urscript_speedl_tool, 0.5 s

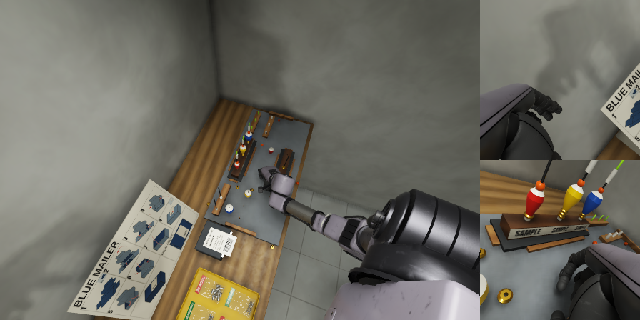R 111 953 422, -8 100 -4, -21 2 98, 13, tips 15 27 108, 23 66 110, 5 43 74, -11 40 66, -27 38 59. L -434 592 -174, 0 100 0, 81 0 -58, 96, tips 15 12 123, 26 -105 124, 5 -106 125, -16 -106 122, -40 -102 103. Base. Head -54 60. Camera 987, 0 87 50, 100 0 0

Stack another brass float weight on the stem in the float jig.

speedl(in_tool([0.034, -0.012, -0.009, 0.02, 0.00, -0.20]), a=5) # right
rq_move(220) # right
set_thumb([0.000, 0.000, 0.000]) # right
set_index([0.000, 0.000, 0.000]) # right
set_middle([0.000, 0.000, 0.000]) # right
set_ring([0.000, 0.000, 0.000]) # right
set_little([0.000, 0.000, 0.000]) # right
speedl(in_tool([0.000, 0.000, 0.000, 0.00, 0.00, 0.00]), a=5) # left
rq_move(0) # left
set_thumb([0.000, 0.000, 0.000]) # left
set_index([0.000, 0.000, 0.000]) # left
set_middle([0.000, 0.000, 0.000]) # left
set_ring([0.000, 0.000, 0.000]) # left
set_little([0.000, 0.000, 0.000]) # left
set_base([0.000, 0.000, 0.000])
set_head([0.00, 0.00])
